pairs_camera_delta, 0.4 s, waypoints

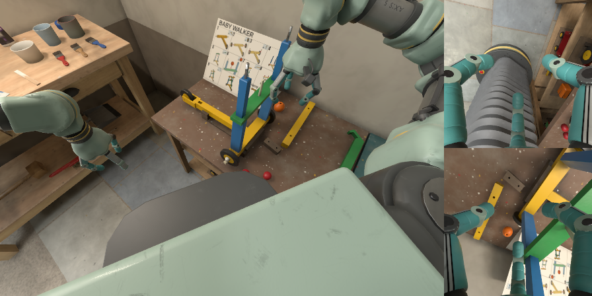R 200 -159 500, 3 53 85, -79 -51 34, 70, tips 0 -43 147, 37 22 147, -37 22 147. L -360 42 556, 0 51 86, -3 -86 51, 70, tips 0 43 147, 37 -21 146, -36 -21 147. Base. Camera 648, 0 -51 -86

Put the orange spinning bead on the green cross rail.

R: position x=+99 y=+15 z=+82 rotation rx=+3.9 ry=+0.8 rz=-0.4 thumb thumb_x=+0 thumb_y=+0 thumb_z=+1 index index_x=+0 index_y=+0 index_z=+0 middle middle_x=+0 middle_y=+0 middle_z=+0 | L: position x=+0 y=+0 z=+0 grip=+1 thumb thumb_x=+0 thumb_y=+0 thumb_z=+0 index index_x=+0 index_y=+0 index_z=+0 middle middle_x=+0 middle_y=+0 middle_z=+0 | base forward=+0 left=+0 turn_left=+0.0
